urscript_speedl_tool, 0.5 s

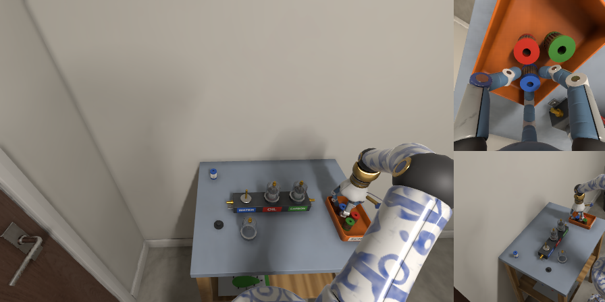R 443 711 488, -1 100 0, -100 -1 -10, 31, tips 0 -23 146, 21 12 146, -20 11 147. Base. Camera 749, 0 66 76, 100 0 0

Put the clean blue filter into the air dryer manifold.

speedl(in_tool([-0.001, 0.002, -0.104, 0.00, 0.00, -0.12]), a=5)
rq_move(185)
set_thumb([0.000, -0.004, 0.000])
set_index([0.002, 0.002, 0.000])
set_middle([-0.003, 0.002, 0.000])
set_base([0.000, 0.000, 0.000])
